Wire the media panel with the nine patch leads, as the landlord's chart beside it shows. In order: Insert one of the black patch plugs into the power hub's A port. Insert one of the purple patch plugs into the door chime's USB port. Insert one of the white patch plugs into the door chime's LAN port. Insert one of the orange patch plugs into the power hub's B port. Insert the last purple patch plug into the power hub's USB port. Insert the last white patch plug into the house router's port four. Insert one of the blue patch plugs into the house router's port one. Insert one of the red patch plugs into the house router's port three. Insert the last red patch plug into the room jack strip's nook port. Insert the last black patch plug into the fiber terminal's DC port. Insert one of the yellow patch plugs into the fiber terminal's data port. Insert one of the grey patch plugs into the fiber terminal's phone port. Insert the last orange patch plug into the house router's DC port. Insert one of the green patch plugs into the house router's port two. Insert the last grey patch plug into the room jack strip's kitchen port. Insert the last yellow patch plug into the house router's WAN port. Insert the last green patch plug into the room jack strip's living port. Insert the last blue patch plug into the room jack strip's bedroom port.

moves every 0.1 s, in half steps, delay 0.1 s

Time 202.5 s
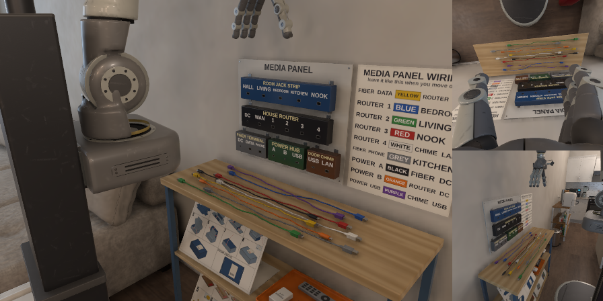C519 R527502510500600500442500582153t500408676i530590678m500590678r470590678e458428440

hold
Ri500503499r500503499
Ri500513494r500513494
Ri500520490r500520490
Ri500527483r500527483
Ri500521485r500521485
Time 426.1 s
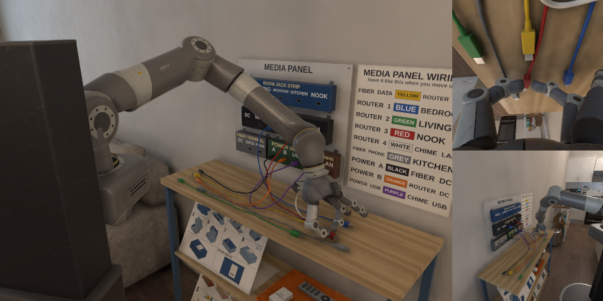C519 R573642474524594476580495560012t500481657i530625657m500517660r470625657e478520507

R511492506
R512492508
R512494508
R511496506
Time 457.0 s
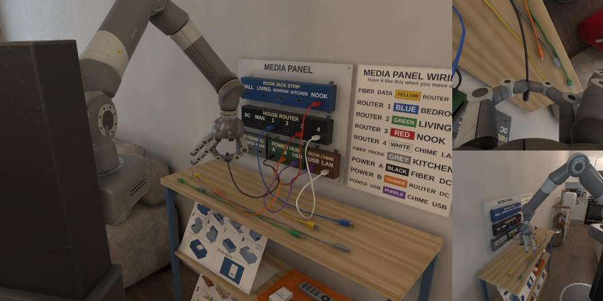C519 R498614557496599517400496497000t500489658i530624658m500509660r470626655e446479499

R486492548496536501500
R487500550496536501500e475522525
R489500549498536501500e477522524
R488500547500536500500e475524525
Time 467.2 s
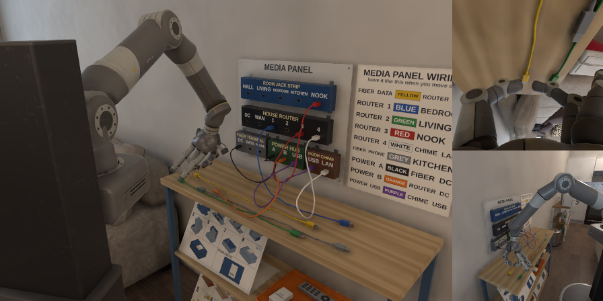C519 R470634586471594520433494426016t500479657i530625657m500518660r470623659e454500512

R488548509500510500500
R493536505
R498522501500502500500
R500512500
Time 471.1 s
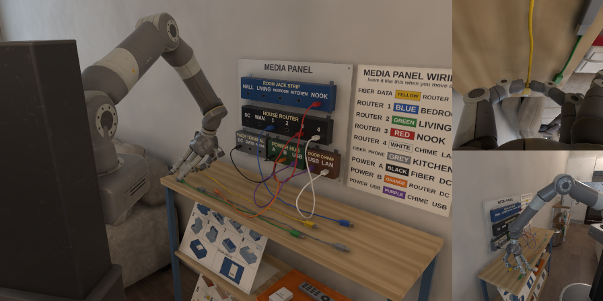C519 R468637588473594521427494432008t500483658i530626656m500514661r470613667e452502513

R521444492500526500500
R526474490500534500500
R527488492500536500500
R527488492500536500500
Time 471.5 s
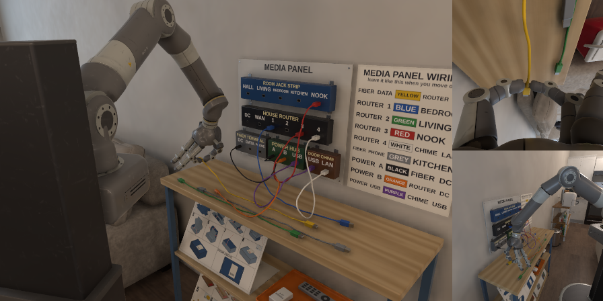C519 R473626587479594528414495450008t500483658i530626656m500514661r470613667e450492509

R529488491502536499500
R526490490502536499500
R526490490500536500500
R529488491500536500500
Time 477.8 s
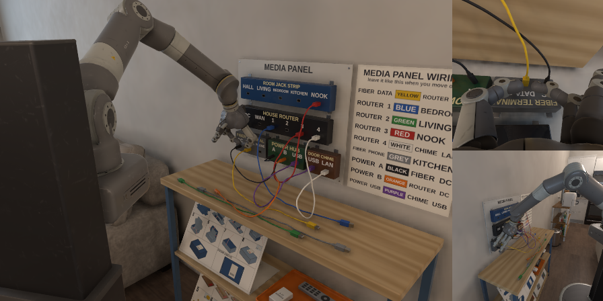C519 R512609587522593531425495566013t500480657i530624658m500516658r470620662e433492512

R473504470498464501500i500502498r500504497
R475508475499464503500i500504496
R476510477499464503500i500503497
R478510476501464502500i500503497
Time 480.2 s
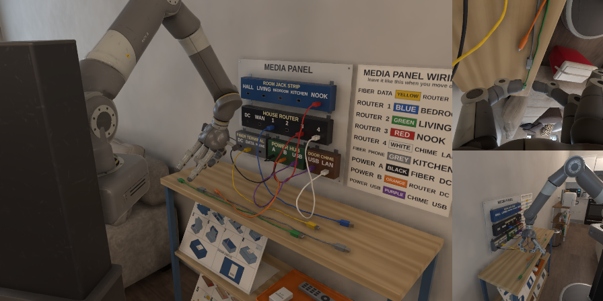C519 R479622554470594517440495420016t500480658i530622659m500519660r470624657e457480496

R497550497
R499524498
R500510500
R500506500
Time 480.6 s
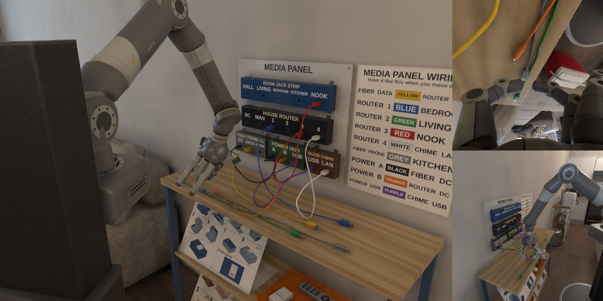C519 R477633553468594514447494416016t500480658i530622659m500519660r470624657e460488501

R500502500
hold
hold
R496522501500508500500e511510502
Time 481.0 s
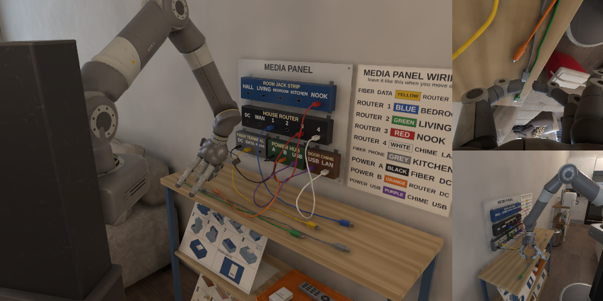C519 R477634553468594514446495416016t500480658i530622659m500519660r470624657e460488501

R494544502500516500500
R496548500500514500500
R497538499500508500500
R500524500
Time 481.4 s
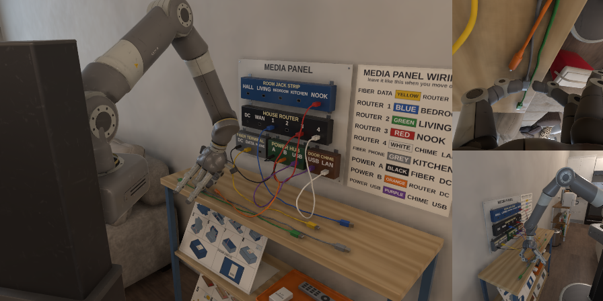C519 R476642553469594517439494421016t500480658i530622659m500519660r470624657e463492503

R500514500
hold
hold
R500504500
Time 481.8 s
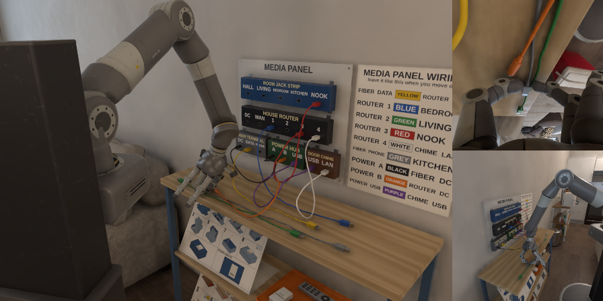C519 R476645553470594517439494421016t500480658i530622659m500519660r470624657e464495504

hold
Rm500500501
Rt500499500
Rt500504500i500502498m500496501
hold
Rt500504500m500500501
Rt500501499m500496498
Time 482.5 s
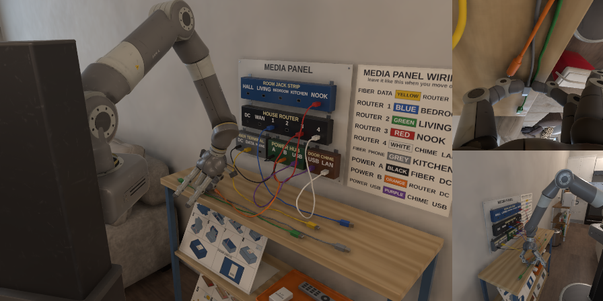C519 R476644553469594517439494421012t500482658i530621660m500518660r470624657e464495504

Rt500507496i500500499m500486493r500495505
Rt500512493i500497503m500478488r500493506
R500500500t500514492i500494505m500477487r500493506
R500492500i500494505m500477486r500492506
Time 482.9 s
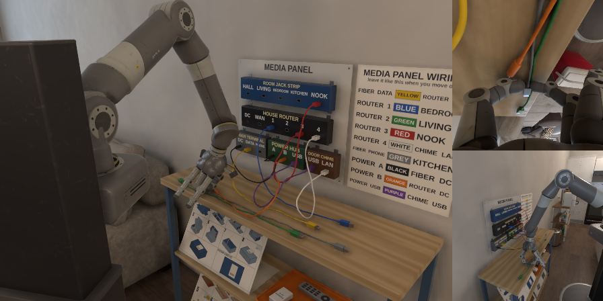C519 R476645553470594517438494421009t500483658i530617663m500515659r470619662e464495504

R500482500t500515491i500493505m500477486r500492506
R500474500t500513492i500494504m500481490r500492506
R500474500t500510494i500493504m500486493r500492505
R500476500500500500500t500508495i500493504m500489495r500492505
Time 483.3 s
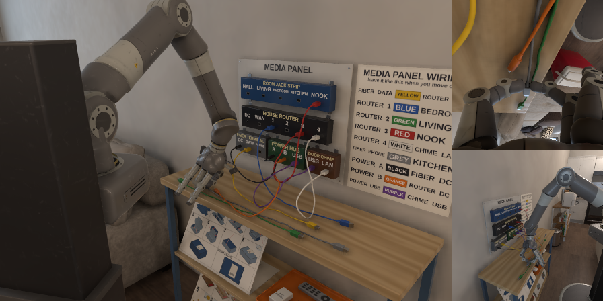C519 R476641553470594517438495421009t500483658i530609669m500514659r470610668e463492503

R500478500i500494504r500493504
R500486500i500494503r500493504
R500496500
Ri500499500
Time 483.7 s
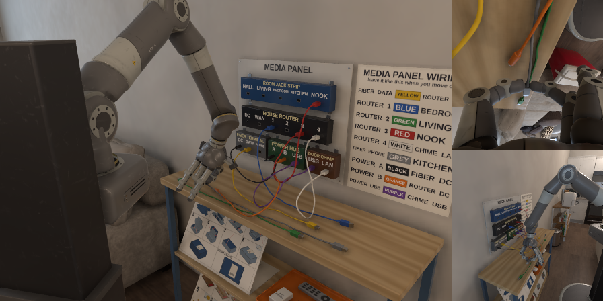C519 R476637553470594517438495421009t500483658i530601674m500514660r470601674e461489501

Ri500497501r500498501
Ri500508495r500508495
Ri500514491r500514491
Ri500514491r500514491
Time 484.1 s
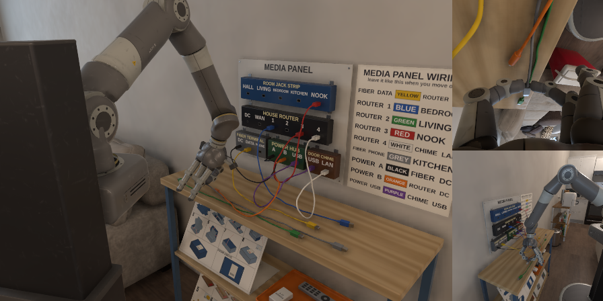C519 R476637553470594517438495421009t500483658i530603672m500514660r470603672e461489501

Ri500514490r500514490
Ri500512491r500513489
Ri500509493r500511491
Ri500506495r500507494
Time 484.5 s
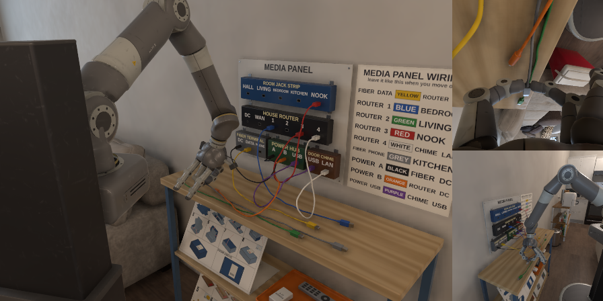C519 R476637553470594517438495421009t500483658i530620660m500514660r470621660e461489501

Ri500505496
hold
hold
R508458505500508500500
R519418510500518500500
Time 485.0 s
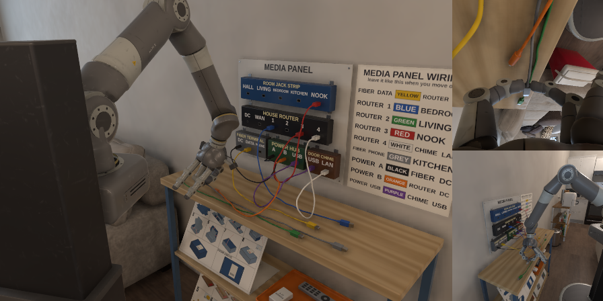C519 R476637553470594517438495421009t500483658i530627655m500514660r470626656e461489501

R527416515500526500500
R536438520500532500500
R542450525500536500500
R542452525500536500500
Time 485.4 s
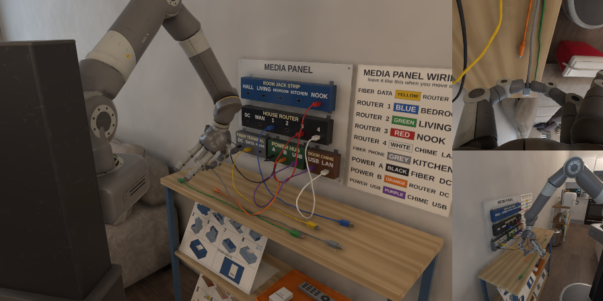C519 R482621556474594523425495434009t500483658i530627655m500514660r470626655e457480496

R539450523502536499500
R539452523502536499500
R541452523500536500500
R541452523500536500500
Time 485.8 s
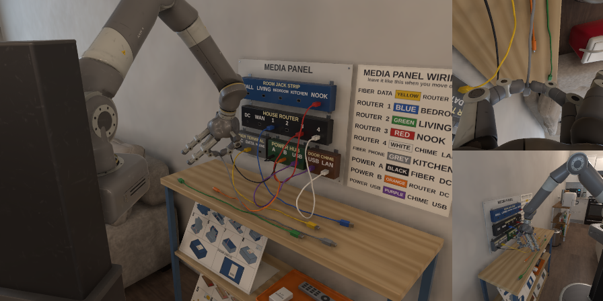C519 R491610562481593530409495458009t500483658i530627655m500514660r470626655e454476493

R537458524502536499500
R536464520502536499500e492490495
R532478516500536500500
R528494511500536500500
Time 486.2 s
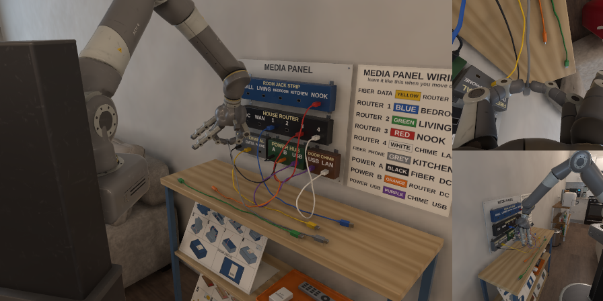C519 R500601567490593535401495485009t500483658i530627655m500514660r470626655e451473492

R519512505502536499500
R515522501501536497500
R514528497499536498500
R512532498501536497500
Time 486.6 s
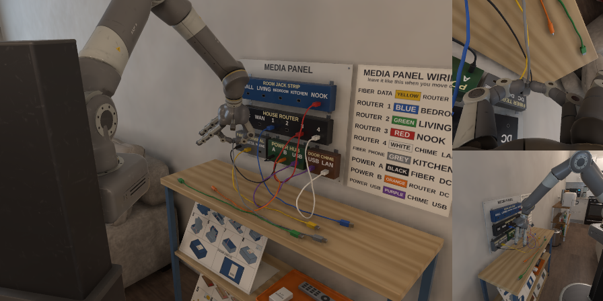C519 R505602568500593536401495513009t500483658i530627655m500514660r470626655e448474494

R512536498502536499500
R512534498500536500500
R512532498499536498500
R513534499501536497500
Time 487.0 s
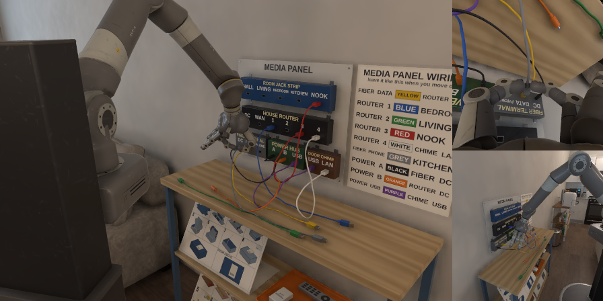C519 R508610568510593535409495540009t500483658i530627655m500514660r470626655e445478499

R518534502501536497500
R524536508499534498500
R535534523500524500500
R541528534500514500500
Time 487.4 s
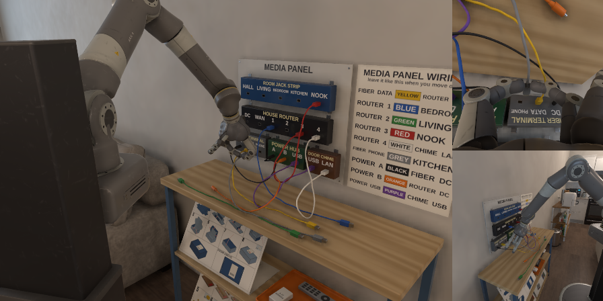C519 R513617569520593531423495564009t500483658i530627655m500514660r470626655e441485506

R532516526
R514506514
hold
R501498502
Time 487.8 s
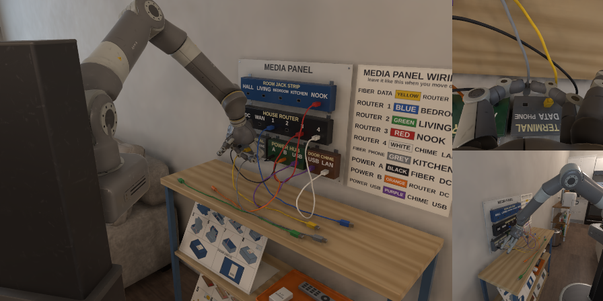C519 R519622574522593529427495568009t500483658i530627655m500514660r470626655e442493511

R503500501
hold
hold
hold
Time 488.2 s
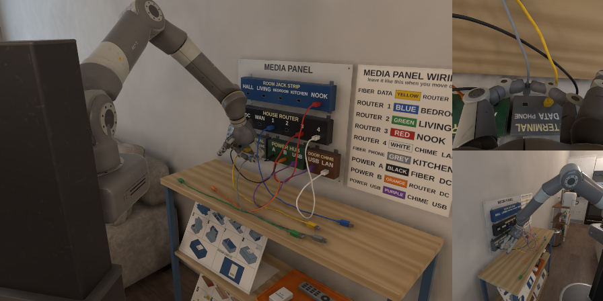C519 R519622574522593530427495568009t500483658i530627655m500514660r470626655e442493511

R506490504502500499500
R511482506
R514480508
R513482510502500499500
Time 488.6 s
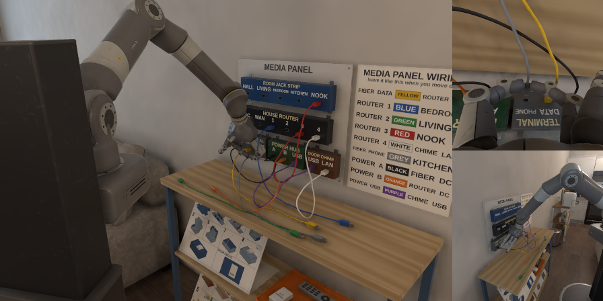C519 R521619575522593531427495568009t500483658i530627655m500514660r470626655e442493511

R511492511
R510500509
R510506509
R508506510
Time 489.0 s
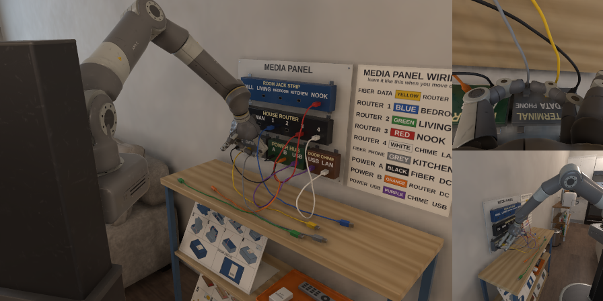C519 R523618578522592531427495568009t500483658i530627655m500514660r470626655e443493511

R507502508
R507498508
R507498506
hold
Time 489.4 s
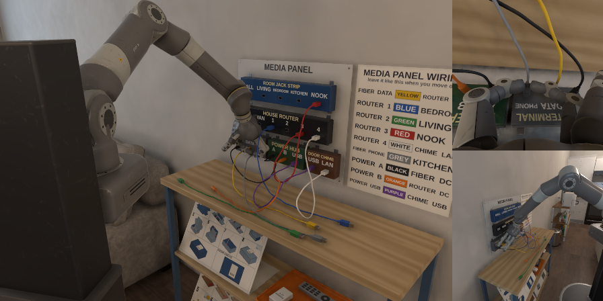C519 R524618579522592531427495568009t500483658i530627655m500515660r470626655e444495512

hold
hold
R505498507
R510498509
R513498510
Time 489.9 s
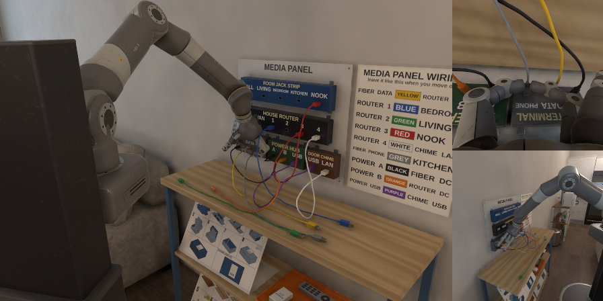C519 R525619579522592531427495568009t500483658i530627655m500515660r470626655e444496512

R513500512
R514500514
R515500516
hold
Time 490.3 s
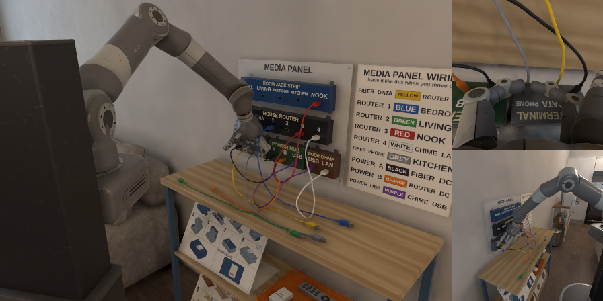C519 R526618581523592531427495568009t500483658i530627655m500515660r470626655e445497513

R510498509
hold
hold
R506500504t500504498m500494497e509496495
R502500499t500499500m500499500e506494493
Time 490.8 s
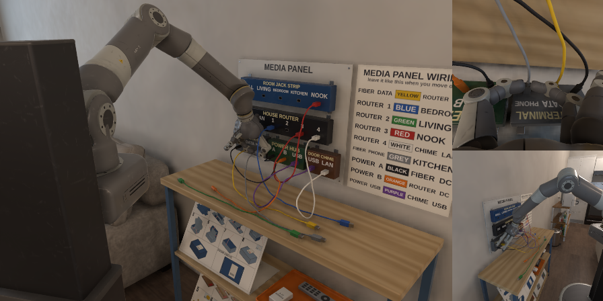C519 R526618581522592531427495568009t500483657i530627655m500515660r470626655e445498513

R502500499t500498500m500501500
Rt500497500m500503500
Rt500496500m500504500
R502500499
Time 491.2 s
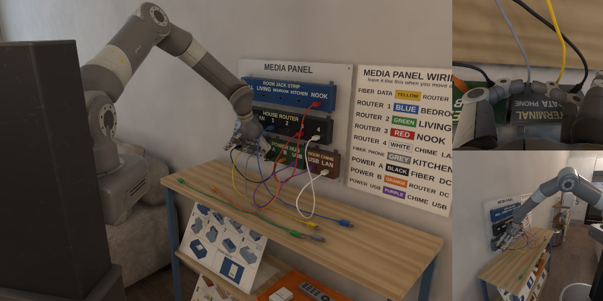C519 R526618581523592531427495568013t500481658i530627655m500517660r470626655e446497512

hold
hold
Ri500499501r500499501
hold
R496488495t500501500i500498501m500499500
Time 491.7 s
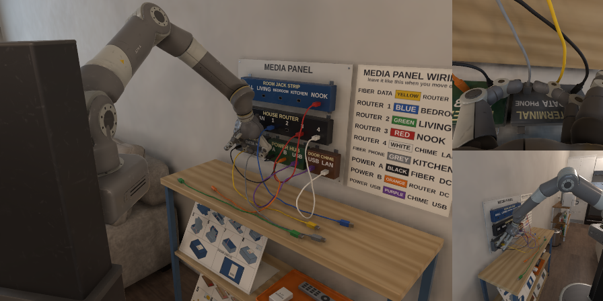C519 R526618581523592531427495568018t500478657i530626655m500520660r470626656e446497512

R483454483i500499501r500499501
R467428470500496500500
R456436463497484503500m500499500
R456458463495472504500
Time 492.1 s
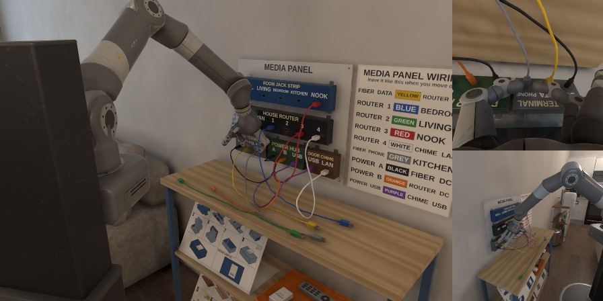C519 R523610577522592532426495567017t500479657i530626656m500519660r470625657e442489508

R465474471494466502500
R470480477494466502500t500500501
R472484479493466505500
R473486480493464503500
